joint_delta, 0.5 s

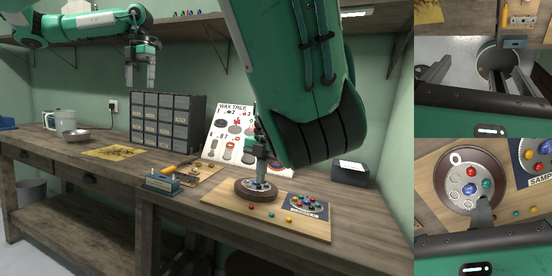R joints 31 13 -39 73 28 -91 31, 613 -140 74, 1 0 -100, 0 -100 0, 0. L joints 51 57 -57 122 -108 99 -123, 477 278 328, 0 0 -100, 0 -100 0, 110. Torso joints 901. Base. Camera 5 -398 318, 77 60 -20, 62 -78 7

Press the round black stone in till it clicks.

R499491497459495533488500 L501498499496500500498500 B500500500
